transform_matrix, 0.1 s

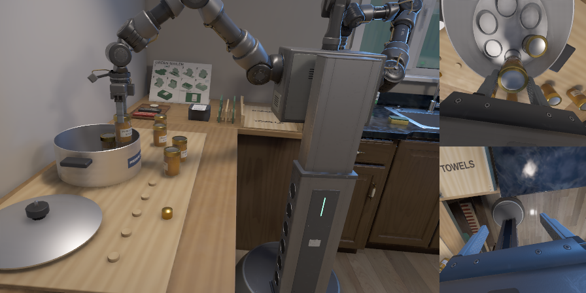R 353 -160 334, 0 0 -100, 0 -100 0, 110. L -106 750 202, 0 0 -100, 100 10 0, 58. Base. Camera -1102 469 508, 93 -6 -37, -4 -100 7
right matrix: 1.000 0.000 0.001 0.353 0.000 -1.000 0.002 -0.160 0.001 -0.002 -1.000 0.334; gripper: 0.110
left matrix: -0.098 0.995 0.000 -0.106 0.995 0.098 -0.003 0.750 -0.003 -0.001 -1.000 0.202; gripper: 0.058
base: 0.000 0.000 0.000

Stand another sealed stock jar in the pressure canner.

left matrix: -0.097 0.995 0.000 -0.106 0.995 0.097 -0.003 0.750 -0.003 -0.001 -1.000 0.153; gripper: 0.046
